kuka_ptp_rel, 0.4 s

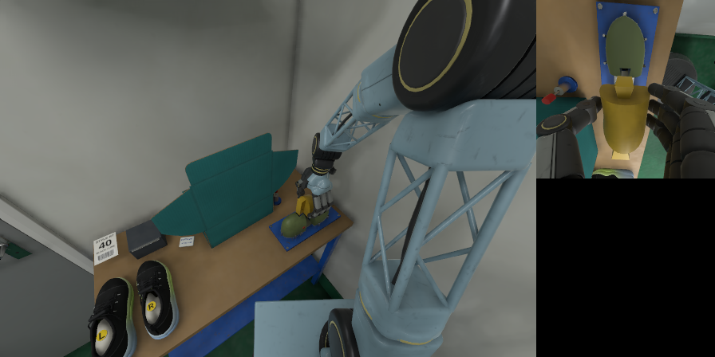R joints 1 15 1 127 6 41 143, 531 21 153, -6 8 -100, -85 -53 1, 73, tips 0 -50 176, 30 45 178, 0 46 178, -30 43 178. Torso joints 517. Base. Camera 22 201 811, 71 -2 -71, -2 -100 0

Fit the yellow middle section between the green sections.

PTP_REL {A1 -0.05, A2 0.94, A3 0.02, A4 0.23, A5 0.13, A6 -1.16, A7 -0.12}
GRIP(58.6)
